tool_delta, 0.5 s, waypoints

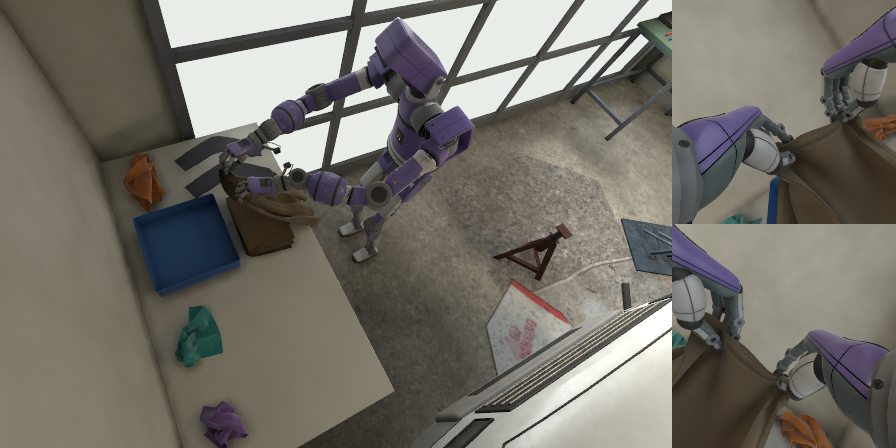R -232 1213 844, -47 76 -44, -61 -64 -46, 0, tips 17 47 121, 26 57 126, 3 53 124, -13 50 122. L -171 1212 742, -63 77 -12, 74 64 22, 0, tips 22 -45 123, 31 -57 126, 4 -54 124, -12 -51 121. Base. Camera 1469, 13 87 47, 99 -15 0

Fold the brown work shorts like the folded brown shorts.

R512515447509494497500t502526485i493479490m501492496r500500500 L502489449494505496500t499470483i489521491m500506496 B500500500
